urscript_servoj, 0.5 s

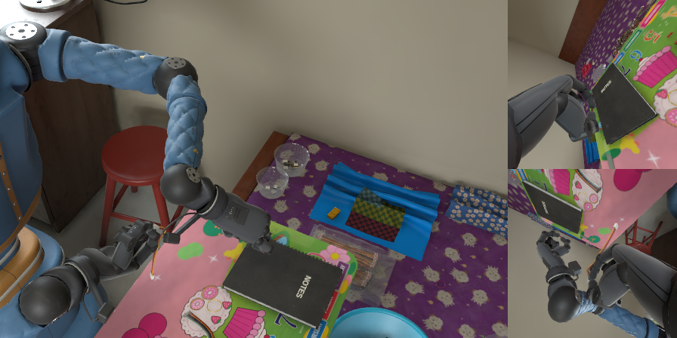R joints 58 28 -43 110 -91 49 -21, 558 37 466, 22 89 39, -6 41 -91, 0, tips 17 37 109, 24 50 106, 6 44 68, -13 41 60. L joints 99 22 -88 85 39 -91 59, 701 161 354, 5 39 -92, -99 -6 -8, 0, tips 17 -35 107, 25 -56 109, 6 -44 67, -13 -41 60. Torso joints 190. Camera 963 -453 1254, -28 64 -72, 90 43 4
servoj([1.0140, 0.4919, -0.7493, 1.9274, -1.5865, 0.8556, -0.3711]) # right
rq_move(255) # right
set_thumb([0.017, 0.037, 0.109]) # right
set_index([0.024, 0.050, 0.106]) # right
set_middle([0.006, 0.044, 0.068]) # right
set_ring([-0.013, 0.041, 0.060]) # right
servoj([1.7324, 0.3875, -1.5281, 1.4834, 0.6742, -1.5915, 1.0242]) # left
rq_move(255) # left
set_thumb([0.017, -0.035, 0.107]) # left
set_index([0.025, -0.056, 0.109]) # left
set_middle([0.006, -0.044, 0.067]) # left
set_ring([-0.013, -0.041, 0.060]) # left
set_torso([0.190])

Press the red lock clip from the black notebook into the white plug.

servoj([1.0145, 0.4924, -0.7490, 1.9285, -1.5867, 0.8558, -0.3704]) # right
set_thumb([0.018, 0.043, 0.105]) # right
set_index([0.024, 0.049, 0.107]) # right
servoj([1.6614, 0.2834, -1.6512, 1.2891, 0.5078, -1.5411, 0.9924]) # left
set_thumb([0.018, -0.038, 0.106]) # left
set_index([0.025, -0.053, 0.107]) # left
